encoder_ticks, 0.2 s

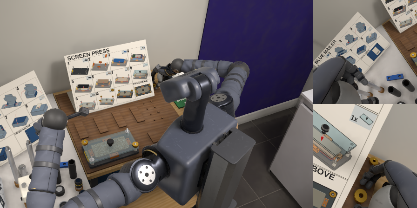R joints 69 74 -86 92 61 -37 59, 584 -435 33, 10 25 -96, 93 -37 0, 38, tips 15 20 124, 23 73 125, 6 73 125, -10 40 66, -22 39 59. L joints 127 84 -92 128 97 -84 32, 400 309 321, 0 0 -100, -97 25 0, 14, tips 15 -27 124, 15 -67 125, 6 -43 74, -10 -40 66, -21 -39 60. Torso joints 646. Base. Camera -383 739 1311, 46 -57 -68, -73 -67 7
2830,2886,1065,3093,2746,1621,2723,38,15,20,124,23,73,125,6,73,125,-10,40,66,-22,39,59,3499,3009,1006,3508,3147,1094,2409,14,15,-27,124,15,-67,125,6,-43,74,-10,-40,66,-21,-39,60,646,0,0,2048

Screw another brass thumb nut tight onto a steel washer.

2854,2882,1025,3089,2740,1636,2737,38,15,20,124,23,74,125,6,73,125,-10,40,65,-21,39,59,3500,3008,1007,3507,3148,1092,2410,14,15,-26,124,15,-67,125,6,-43,73,-10,-40,66,-21,-39,59,645,0,0,2048
